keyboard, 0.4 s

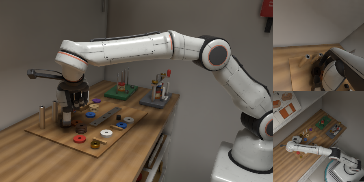R -219 385 766, 0 100 0, -28 0 96, 24, tips 24 35 154, 24 99 157, 9 62 105, -14 57 94, -30 55 85. Base. Camera 1276, 3 31 95, 100 -9 0

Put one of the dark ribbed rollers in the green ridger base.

> d1 f15 s1 x1
